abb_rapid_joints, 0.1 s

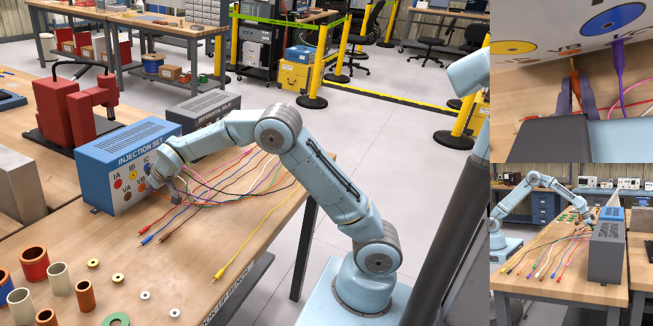R joints -18 40 -11 85 -5 29 3, 727 109 933, 52 -1 -85, -2 -100 0, 11. Torso joints 446. Camera 37 811 1596, 40 -77 -50, -87 -49 6
MoveAbsJ [-17.8,39.8,-11.0,84.6,-5.4,29.3,3.1], vmax, fine, tool0;
g_MoveTo 11.4;
Set_torso [446.4];

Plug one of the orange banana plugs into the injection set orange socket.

MoveAbsJ [-17.7,39.9,-10.9,84.4,-5.4,29.4,3.0], vmax, fine, tool0;
g_MoveTo 0.0;
